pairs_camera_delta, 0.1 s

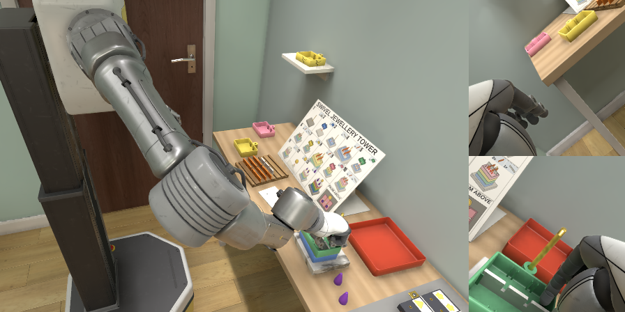R 253 240 837, 10 78 61, 96 -23 14, 4, tips 16 36 134, 17 65 135, 7 47 76, -11 45 67. L -310 -120 1369, 4 76 65, -96 22 -19, 104, tips 9 10 133, 25 -112 135, 7 -113 135, -11 -113 131. Base. Camera 1550, 6 -81 -58

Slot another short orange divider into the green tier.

R: position x=-5 y=-23 z=-11 rotation rx=+0.1 ry=-0.4 rz=-0.2 grip=-1 thumb thumb_x=+0 thumb_y=+0 thumb_z=-1 index index_x=+0 index_y=-1 index_z=+0 middle middle_x=-1 middle_y=+0 middle_z=+2 ring ring_x=+0 ring_y=-2 ring_z=+4 | L: position x=+0 y=+0 z=+0 rotation rx=-0.1 ry=+0.0 rz=+0.0 | base forward=+0 left=+0 turn_left=+0.0
